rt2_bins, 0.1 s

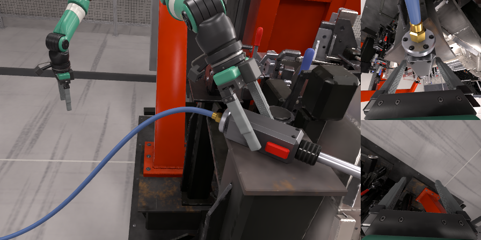R 274 -25 956, 0 0 -100, -9 -100 0, 80. L 171 785 1269, -21 60 -77, -95 -33 0, 80. Base. Camera 590 1020 1571, -56 -62 -54, -78 62 9

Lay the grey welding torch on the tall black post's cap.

0 128 128 128 128 128 128 0 129 126 131 128 128 128 0 128 128 128
